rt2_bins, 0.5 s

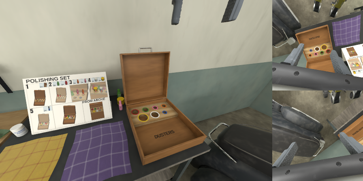R 271 -380 386, 0 0 -100, 0 100 0, 110. L 338 -35 485, 0 -2 -100, -5 100 -2, 69. Base. Head 15 30. Camera 127 22 452, 84 22 -50, 25 -97 0

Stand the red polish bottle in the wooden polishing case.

0 128 128 128 128 128 128 0 125 201 77 98 140 181 110 128 128 128 128 128
